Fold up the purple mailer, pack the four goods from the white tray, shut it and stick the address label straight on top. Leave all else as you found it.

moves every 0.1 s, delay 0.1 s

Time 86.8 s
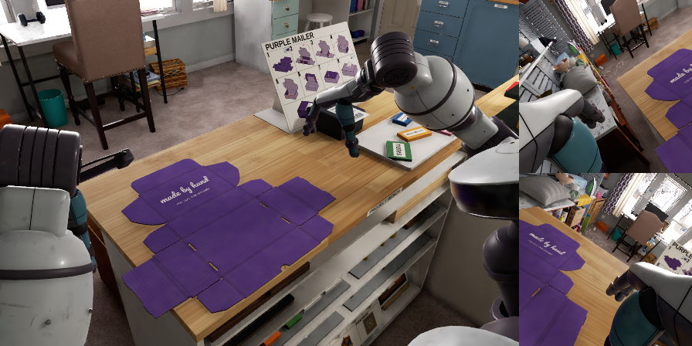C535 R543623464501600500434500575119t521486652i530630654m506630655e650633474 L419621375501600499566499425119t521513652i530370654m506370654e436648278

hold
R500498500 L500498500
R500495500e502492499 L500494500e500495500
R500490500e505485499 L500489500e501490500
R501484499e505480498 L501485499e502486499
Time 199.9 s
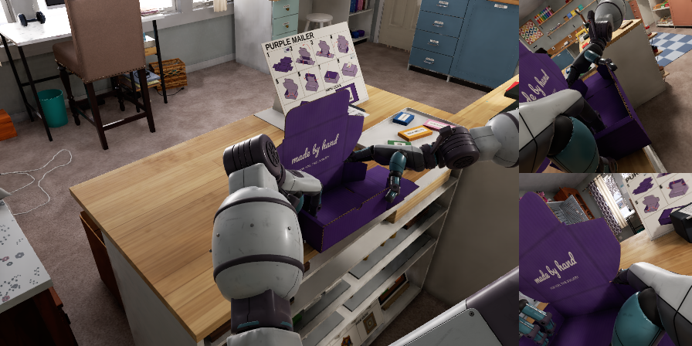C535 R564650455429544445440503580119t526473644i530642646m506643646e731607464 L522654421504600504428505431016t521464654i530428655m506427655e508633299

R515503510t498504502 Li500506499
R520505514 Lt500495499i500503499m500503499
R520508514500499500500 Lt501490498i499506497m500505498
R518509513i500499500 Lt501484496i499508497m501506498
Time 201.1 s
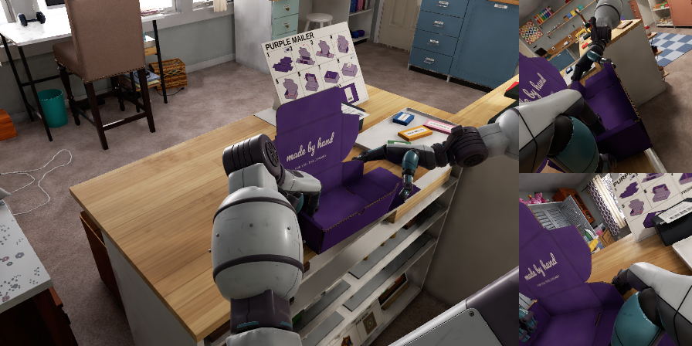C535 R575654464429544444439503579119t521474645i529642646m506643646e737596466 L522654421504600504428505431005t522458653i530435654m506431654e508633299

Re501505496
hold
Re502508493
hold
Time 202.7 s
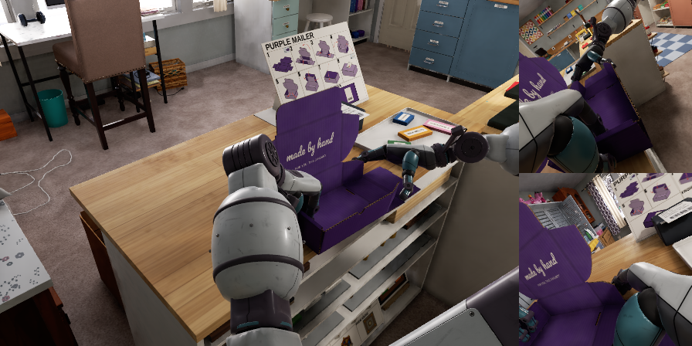C535 R575654464429543444439503579119t522474644i529642646m506643646e739623440 L522654421504600504428505431005t522459653i530435654m506431654e508633299

Re487538459
Re483538458
R500500500e479538457
Re478532461
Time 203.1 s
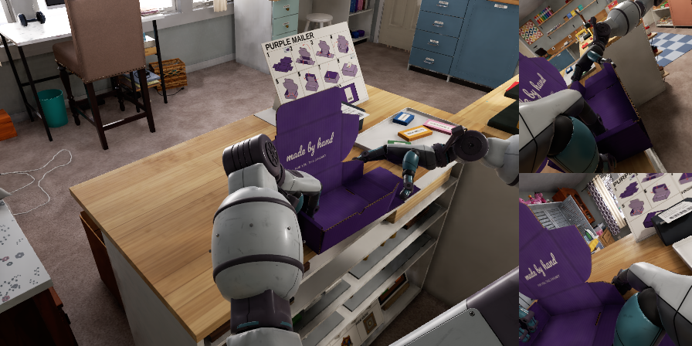C535 R575654464429543444439503579119t521474644i529642646m506643646e732640422 L522654421504600504428505431005t522459653i530435654m506431654e508633299

R500500500e486518477
Re495505493
hold
hold
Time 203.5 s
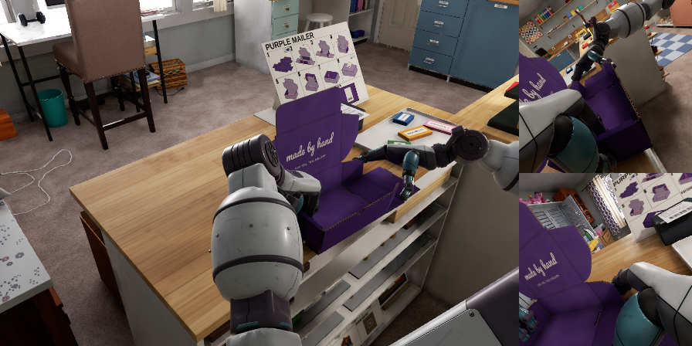C535 R575654464429544444439503579119t521474644i529642646m506643646e729644416 L522654421504600504428505431005t522459653i530435654m506431654e508633299

hold
R500500497500501500500t500502502i500497502m500498502
R501499495500502500500t500502501i500498501m499500500
R502499497t500509503i500493502m500497500
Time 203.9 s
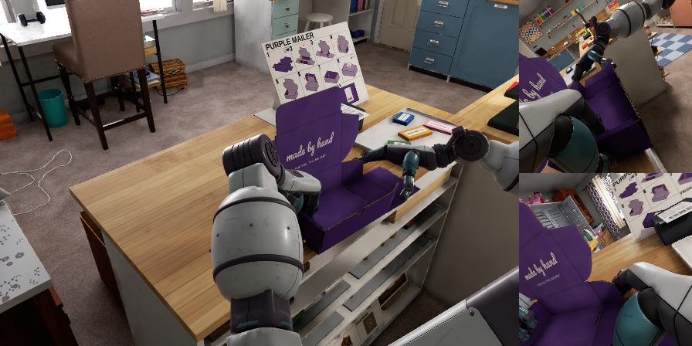C535 R575654463429544445440503580119t521475645i529640647m506642647e729644415 L522654421504600504428505431005t522459653i530435654m506431654e508633299

R502499500500501500500t500502501i501497502m500497502
R502499502t500502501i501498502m500497503
Rt500500501i500499502m500497503
Rt500502502i500496503m500496503 Lt502485496i499509496
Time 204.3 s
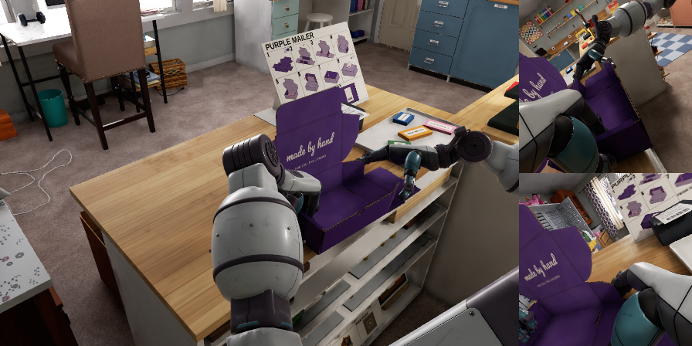C535 R576654463428544446441503581119t521479647i530637649m506639649e730644414 L522654421504600504428505431005t522459653i530435654m506431654e508633299

Rt500502502i500495503m500495503
R501500501t500504503i500494503m500495503
Rt500505503i500497501m500495503
Rt500505502i500497501m500499500
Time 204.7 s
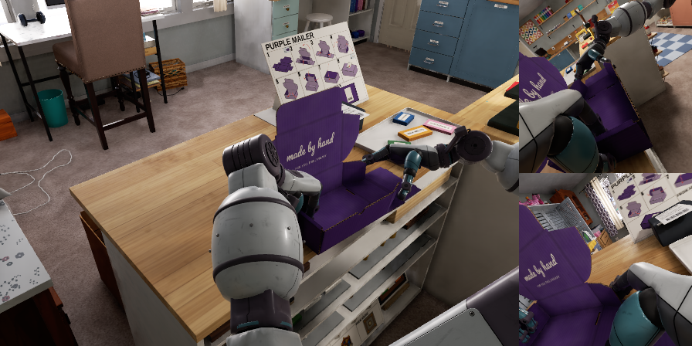C535 R576654463428544446441503581119t521482650i530631653m506632654e730644415 L522654421504600504428505431005t521458653i529435654m506431654e508633299

Rt500508502i500493502m500497501
Rt500513503i500491503m500495501
Rt500518503i500489503m500493501
R500499500t500520503i500489502m500493501
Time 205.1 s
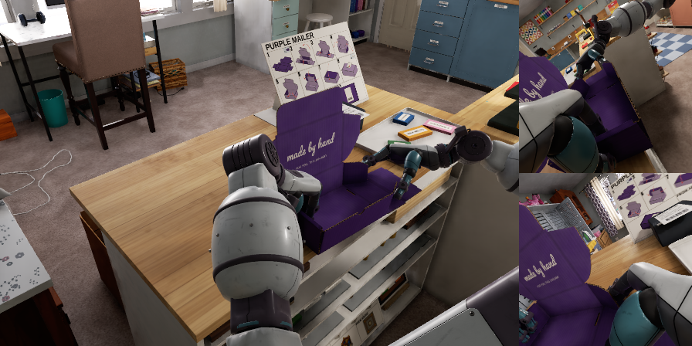C535 R576654463428544446441503581111t521493653i530621656m506628655e730644415 L522654421504600504428505431005t521458653i529435654m506431654e508633299

Rt500512501
Rt500501500i500496501m500499500
Rt501501501i500493499m500494500
Rt501496500i500496498m500496499 L500500500500500500500
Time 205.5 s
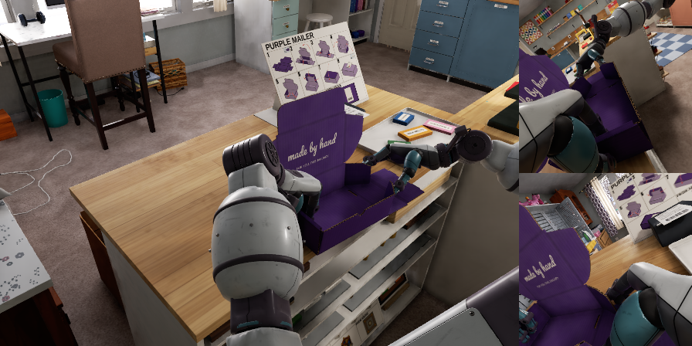C535 R576653464428544446441503581093t521504655i530612658m506622655e730644415 L522654421504600504427505431005t521459653i529435654m506431654e508633299

R499500499t501494500i500502498m500498500
Rt500496500
R499500499t500499499i500502499m500499500
R499500499m500499500
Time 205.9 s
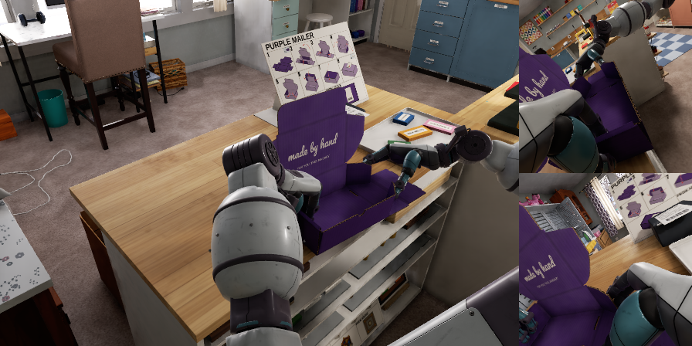C535 R576654463428544446441503581098t521499655i529614655m506619655e730644415 L522654421504600504427505432005t521459653i529435654m506431655e508632299

R499500499
R498500499t500501500i500497500m500499500
R498500499t500502500m500498500
R498500498t500503500i500497500
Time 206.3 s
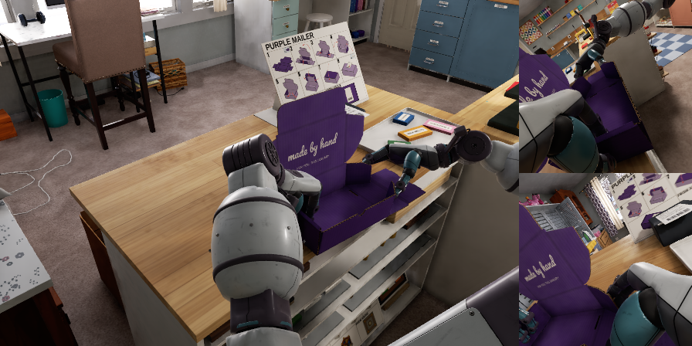C535 R576653463428544446441503581096t521499654i529613655m506618655e729644415 L522654421504600504427505431005t521459653i529435654m506431655e508632299

Rm500498500
R498500498t501503500i501497500m500498500
R498500498i501496500
R497500498t501503500m500498499
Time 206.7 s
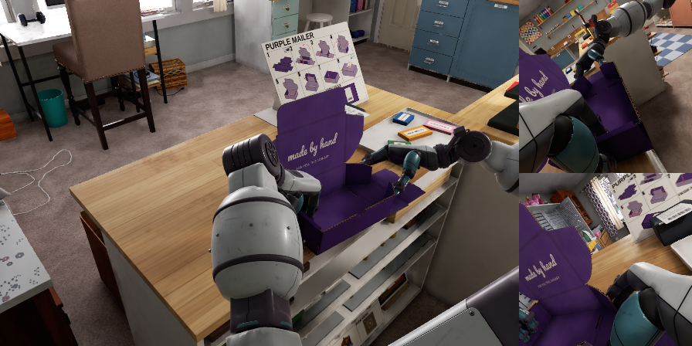C535 R575654462428544446441503581091t521502654i530611655m506616655e729645414 L522654421504600504427505431005t521459653i529435654m506431655e508632299

R497500498t500503500i500496501m500497500
R497499497t500503500i500496500 Lt503485495i500508497
R496499497t500503500i500496500m500498500
R496500497t501503500m500498500
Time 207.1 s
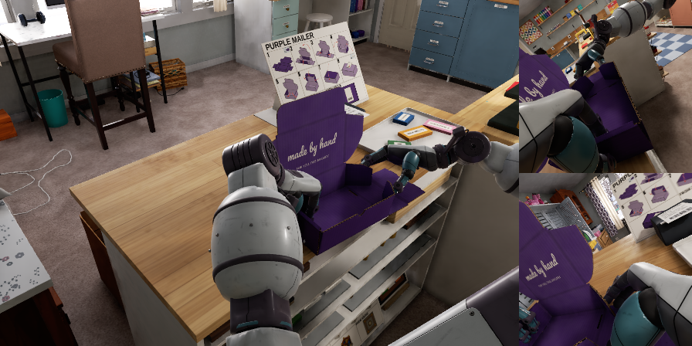C535 R574653462428544446441503581084t521505654i529607655m506613655e728645414 L522654421504600503427505431005t521459653i530435654m506431654e508632299

R496500497t501504500i500497500m500497500
R495500496i500497500m500497500
R494500495t501503500i500496500m500497500
R494500495t501503500i501496500m500497500
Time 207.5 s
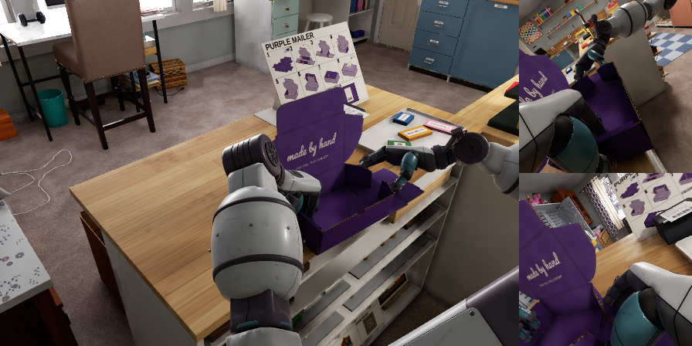C535 R572653461428544446441503581077t521509654i529605655m506609654e727646414 L522654421504600503427505431005t521459653i530435654m506432654e508632299

R494500495t501505500m500497500
R493500495t501506500i501495500m500496500
R491500493t501507500i500494500m500496500
R490500492t501508500i500493500m500495500
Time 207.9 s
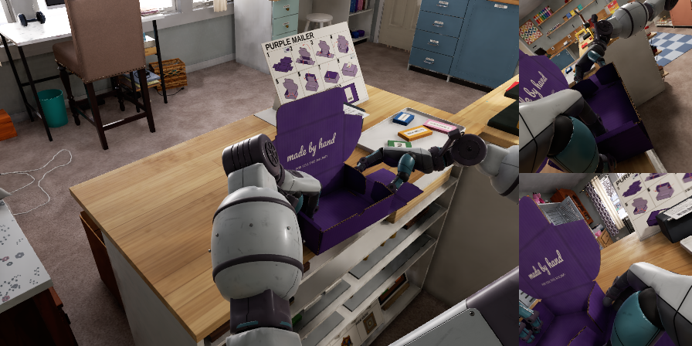C535 R570653459428544446441503581067t521515654i530600655m506605655e724648413 L522654421504600503427505431005t521459653i530435654m506432654e508632299

R489500491t501508499i500493499m500495499
R488500491t501509499i500493499m500494499
R488500491t501509499i500492500m500493500
R489500492t501509499i500493500m500493500
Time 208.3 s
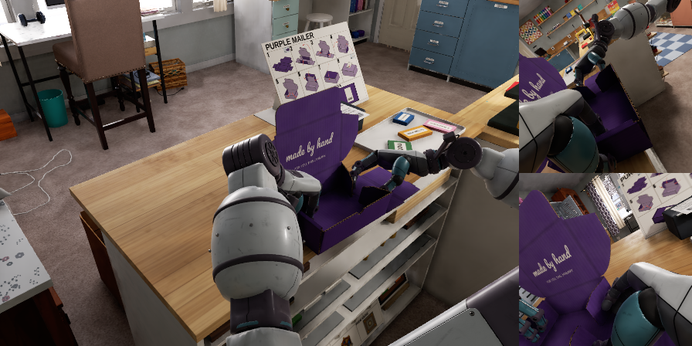C535 R565653455428543446441503581048t522526652i529590654m506597654e720650411 L522654421504600503427505431005t522459653i530435654m506432654e508632299

R490500493t501509499i500492500m500493500
R492500494t501509499i500493499m500493499
R494500495t500507499m500494499
R496500496t499500500i500502500m500498500
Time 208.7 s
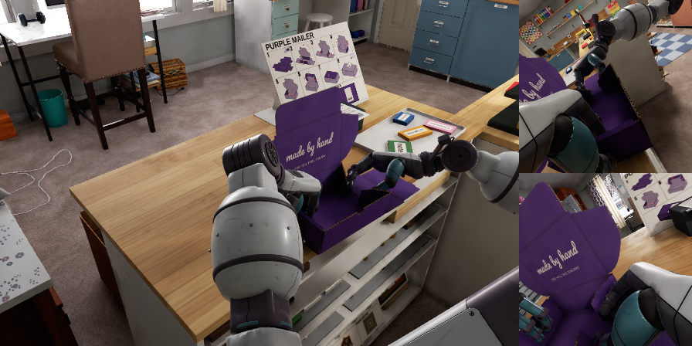C535 R562653452428543446441503580027t522537651i529581653m506588653e717652410 L522654421504600503427505431005t522459653i530435654m506432654e508632299

R496500497t499493501i500506501m500501501
R496500497t499486502i501512501m500506501
R496500498t500491502i501506501m500501501
R497500498t500490502i500507501m500504501
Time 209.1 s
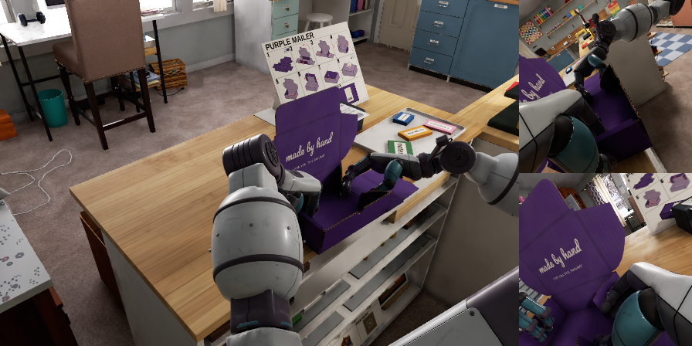C535 R560653451428544446441503581043t521527653i530590654m506591654e716653409 L522654421504600504427505431005t522459653i530435654m506432654e508633299

R497501498i500504501m500501500
R497501497t500491501i500508501m500504500
Rt500496500i500502500m500501500
R498500498t500494499i500504500m500504500
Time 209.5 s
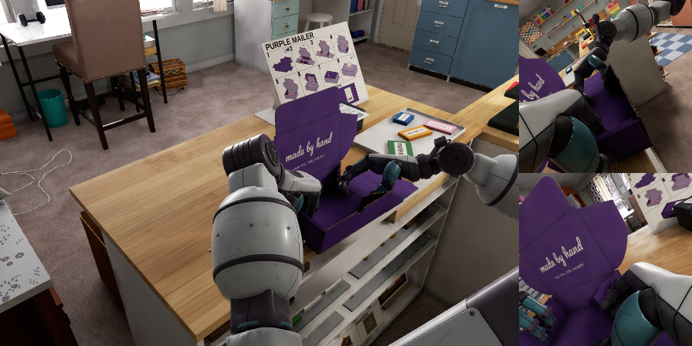C535 R559653450428544446441503581055t521520654i530596655m506594655e715654408 L522654421504600504427505431005t522459653i530435654m506432654e508633299

R498500499t501491499i500506500m500507500
Rt501488499i500507500m500512500
Rt501486499i500508499m499514499
Rt500488499m499513499
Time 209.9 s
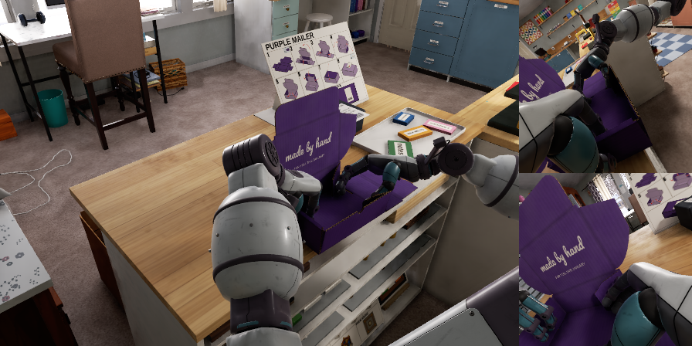C535 R559653450428544446441503581073t522510653i530603655m506604654e714654408 L522654421504600504427505431005t522459653i530435654m506432654e508633299

Ri500502500
Rm500506500
Rt500501500i500498500m500502500
Rt500507501i500497500m500499501
R498500501500499500500t500510500i500496500m500497500
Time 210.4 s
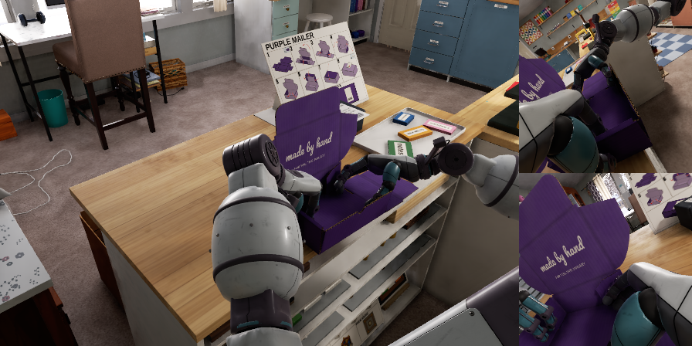C535 R559653450428544446441503581078t522508653i530605654m505608654e714654408 L522654421504600504427505431005t522459653i530435654m506432654e508633299

R496500503500498500500t500510500i500492500m500496500
R502500505t500516499i500487499m501492499
R509500507t501522497i500482498m501489499
R511500507t501521497i500484498m500489499
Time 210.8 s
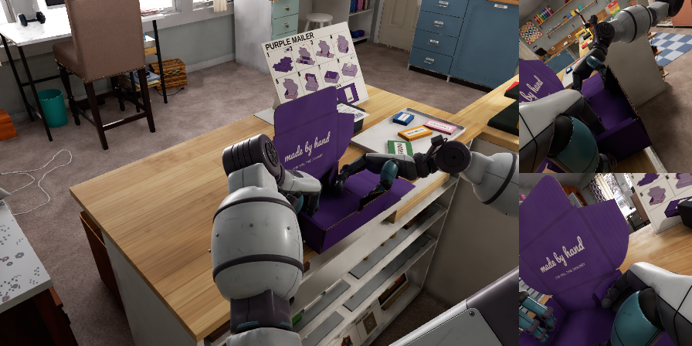C535 R559653452429544444439503579050t522525653i530593654m506599654e716653411 L522654421504600504427505431005t522459653i530435654m506432654e508632299

R510500507t501517496i500486497m500489499
R510500507t501511497i500489498m500490499
R511500508t500504500i500496500m500492500
R513500510t499497502i500503502m500497501
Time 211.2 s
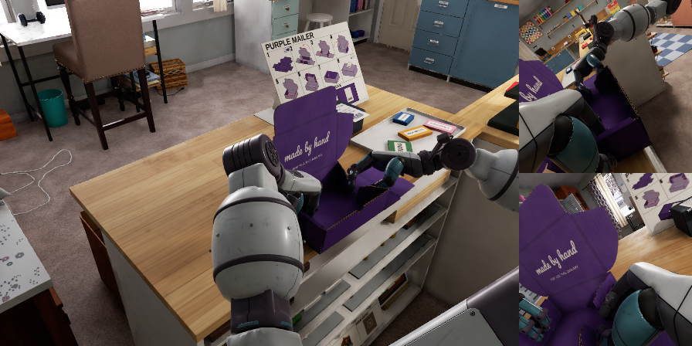C535 R564653455429544444439503579013t523546648i530574651m506585652e720650413 L522654421504600504428505431005t522459653i530435654m506432654e508633299

R516498512501500500500t499494503i500506502m500500501
R521492515505497498500t499489503i500510502m500506501e518486513
R525486516509495497500t499479503i500517502m500513501e522480521
R522485512513492498500t499474502i500521501m500517501
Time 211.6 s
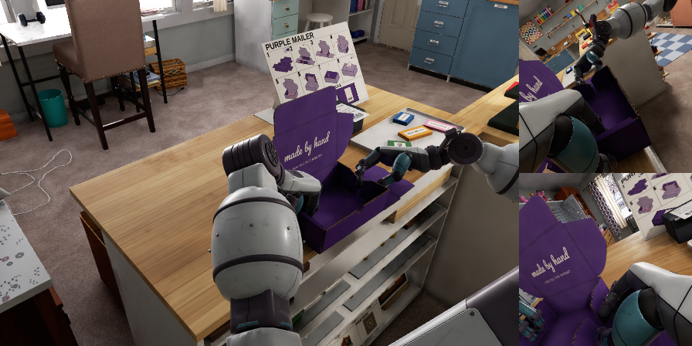C535 R572651461431548445437500578028t522537652i530583654m506587654e727644419 L522654421504600504428505431005t522459653i530435654m506432654e508633299

R517490505515491500500t499480500i500516500m500513500
R513491503515490501500t500489500m500507500
R512492501515489500500i500503500
R511492501515489500500
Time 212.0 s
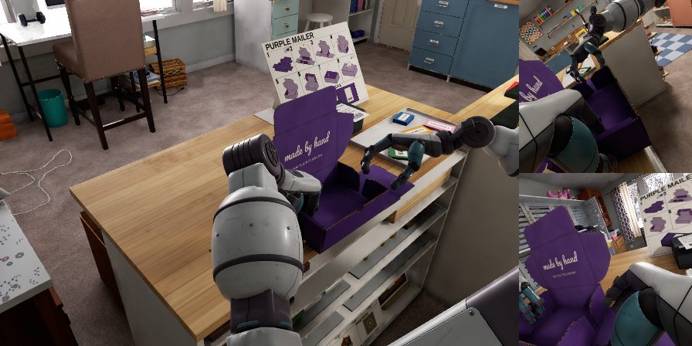C535 R579647463439560448428484567069t521513653i530603654m506603654e735635427 L522654421504600504428505431005t522459653i530434654m506432654e508633299

R512493501515490501500
R512494501515489501500
R511494501514489500500
R510495502514488500500
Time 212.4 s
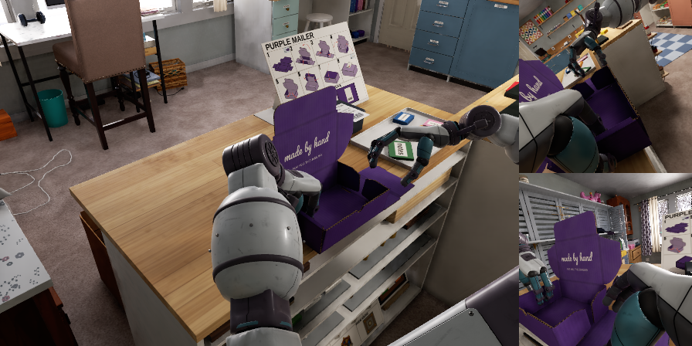C535 R585645464446571454419470550070t521513653i530603654m506603654e740628433 L522654421504600504427505431005t522459653i530434654m506432654e508633299

R510497501514488500500
R509498501513487500500
R508499500512486499500
R508500500512486499500
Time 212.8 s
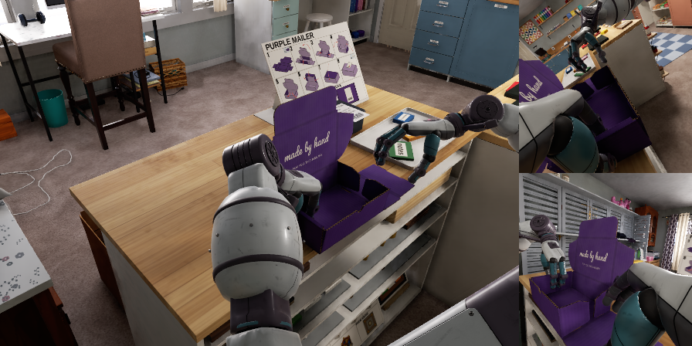C535 R589644465453579461412461527070t521513653i530603654m506603654e741623438 L522654421504600504427505431005t522459653i530434654m506432654e508633299

R507502499511486499500
R506503499511486499500
R506502500511485499500
R506503500511485499500 Lt501485496
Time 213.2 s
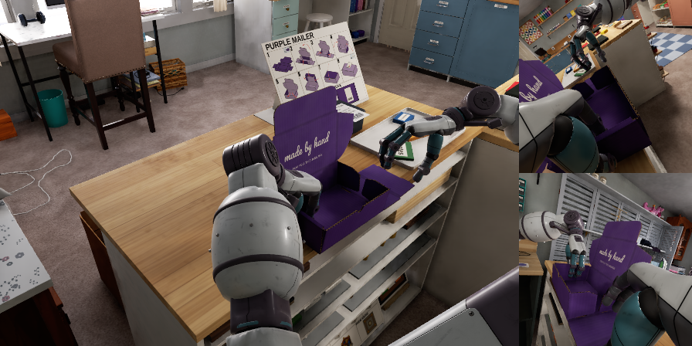C535 R592645465462586467408460501070t521513653i530603654m506603654e739621443 L522654421504600504427505431005t522459653i530435654m506432654e508633299

R506503500511485498500
R506503499511485498500
R506503499511485498500
R506503499510486499500
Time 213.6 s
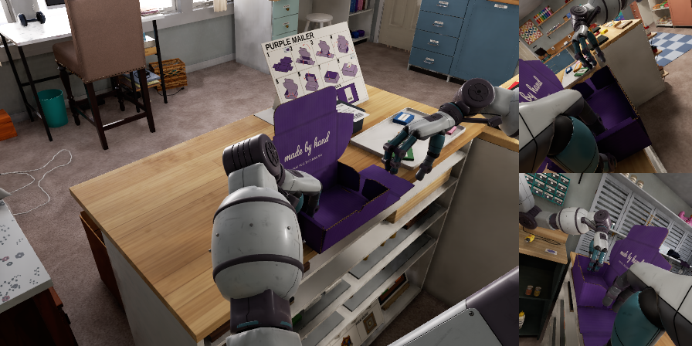C535 R595646465469591473410463477070t521513653i530603654m506603654e738619447 L522654421504600503427505431005t522458653i530434654m506432654e508633299

R506504499510486499500
R506511499510487498500
R505518499509489498500
R503513500505493499500
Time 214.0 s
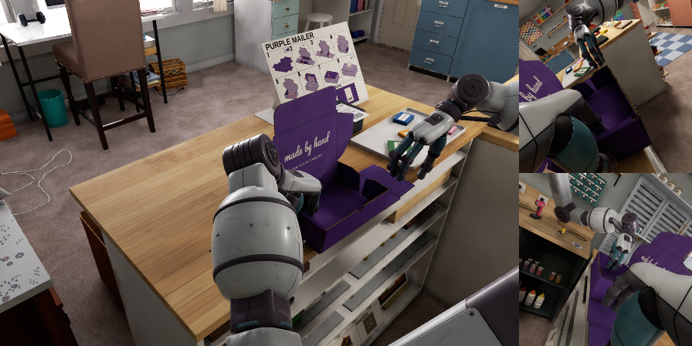C535 R598650465476596483418471452070t521513653i530603654m506603654e735617452 L522654421504600503427505431005t522458653i530434654m506432654e508633299

R501504500
hold
hold
R501500499 L501500499500502500500
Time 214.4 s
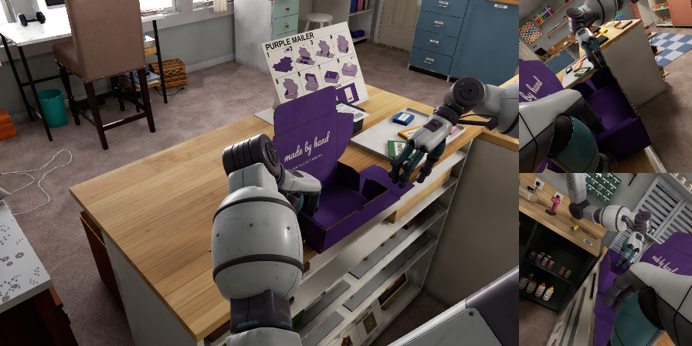C535 R599653465477596485420472447070t521513653i530603654m506603654e734617452 L522654421504600503427505431005t522458653i530434654m506432654e508633299

R502500498 L502500499500503500500
R502500497 L502500498500503500500
R502500497 L502500498500503500500
R502500498 L501500498500504500500t500486495m500504498
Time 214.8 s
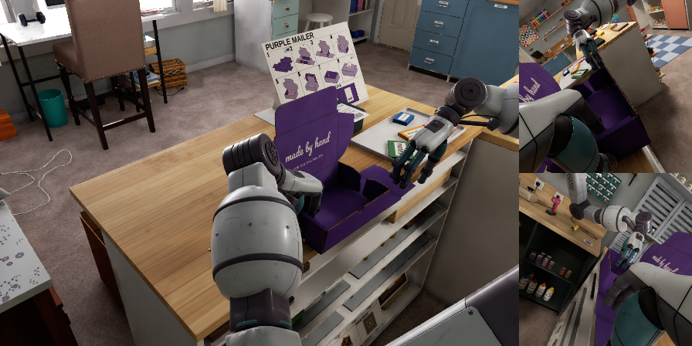C535 R599653464477596485419472447070t521513653i530603654m506603654e735617452 L523654421504600503425505434005t522458653i530434654m506432654e508632299

R502500498 L501500498500504500500
hold
hold
hold
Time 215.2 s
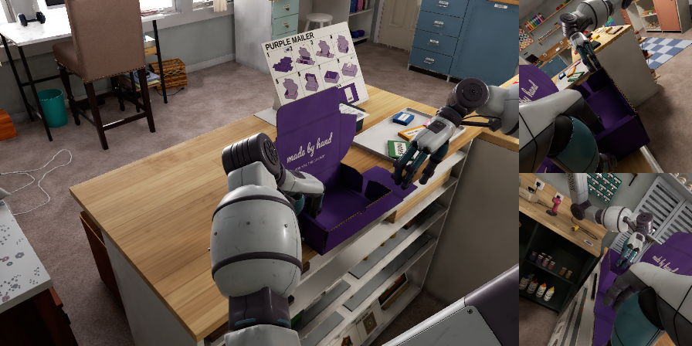C535 R600653463477596485419472447070t521513653i530603654m506603654e736616451 L523654420504600503422505437004t522458653i530434654m506433654e507632299

R500513504497499505500
R500525507494497509500
R494523501494498508500
R485510493497499505500
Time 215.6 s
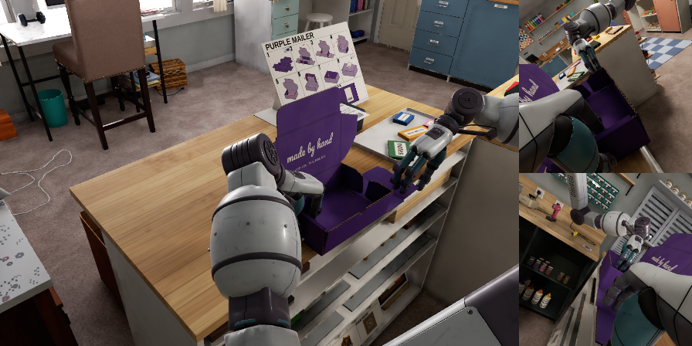C535 R599660464469592478424462448070t522513653i530603654m506603654e734623446 L523654420504600503422505437004t522458653i530434654m506433654e507632299

R481499487499499502500
R482490485500500501500
R487480488
R490473491t500508500 Lt500484495i500506497m500500499
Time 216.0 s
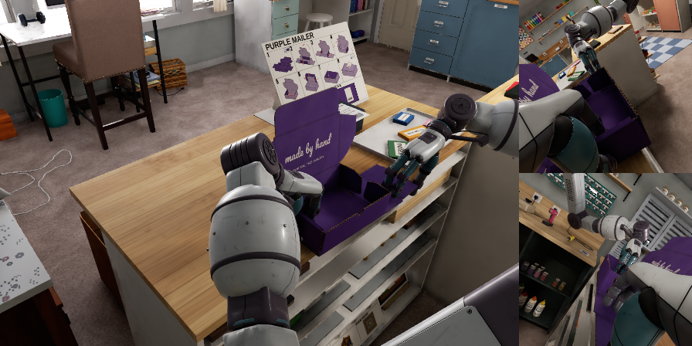C535 R592656459467592477425460448079t522503653i530603654m506603654e730625447 L522654420504600503422505437005t521461653i530437653m506435653e507632299

R491469492499500501500t500512500 Lm500499500
R490470492t500513500
R488472491498499503500t499512500 Lt501483495
R487473489497499504500t499508501 Li500508497m500502500
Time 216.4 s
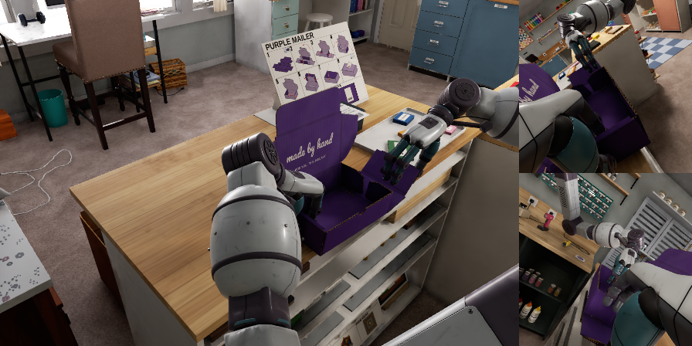C535 R588643456465591476426458448068t522515653i530603654m506603654e728624451 L523654420504600503422505437005t521459652i530434654m506433653e507632299

R486476487496500505500 Lt500485496
R484478486496500507500t500502500 Lm500502499
R482483485494500509500t500501500
R480486483492500511500t501500500
